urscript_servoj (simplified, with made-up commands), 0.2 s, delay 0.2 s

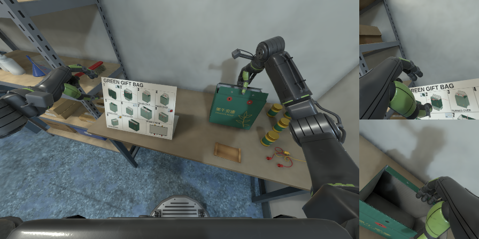R joints 69 34 -39 71 41 -93 30, 630 -317 1024, -13 2 -99, 96 -25 -13, 94, tips 15 -29 113, 21 80 126, 4 80 126, -12 81 122, -27 83 109. L joints 58 100 -52 140 28 -34 95, 450 294 1153, 64 -33 -70, -77 -17 -62, 58, tips 15 -10 124, 24 -83 126, 6 -83 125, -10 -41 66, -22 -39 59. Torso joints 428. Base. Head 0 50. Camera 100 1 1393, 64 0 -77, 0 -100 0
right: servoj([1.2027, 0.6007, -0.6803, 1.2436, 0.7130, -1.6275, 0.5274])
right: rq_move(6)
right: set_thumb([0.015, -0.029, 0.113])
right: set_index([0.021, 0.080, 0.126])
right: set_middle([0.004, 0.080, 0.126])
right: set_ring([-0.012, 0.081, 0.122])
right: set_little([-0.027, 0.083, 0.109])
left: servoj([1.0209, 1.7401, -0.9153, 2.4453, 0.4820, -0.5985, 1.6560])
left: rq_move(101)
left: set_thumb([0.015, -0.010, 0.124])
left: set_index([0.024, -0.083, 0.126])
left: set_middle([0.006, -0.083, 0.125])
left: set_ring([-0.010, -0.041, 0.066])
left: set_little([-0.022, -0.039, 0.059])
set_torso([0.428])
set_base([0.000, 0.000, 0.0000])
set_head([-0.0012, 0.8713])

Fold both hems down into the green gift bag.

right: servoj([1.1244, 0.6772, -0.6535, 1.4773, 0.6791, -1.6233, 0.6269])
right: rq_move(5)
right: set_ring([-0.012, 0.080, 0.122])
right: set_little([-0.027, 0.084, 0.109])
left: servoj([1.0196, 1.7363, -0.9145, 2.4426, 0.4830, -0.6003, 1.6532])
left: set_thumb([0.015, -0.010, 0.125])
left: set_index([0.023, -0.082, 0.125])
left: set_middle([0.006, -0.082, 0.125])
left: set_ring([-0.010, -0.041, 0.065])
set_base([0.000, 0.000, 0.0001])
set_head([0.0003, 0.8707])
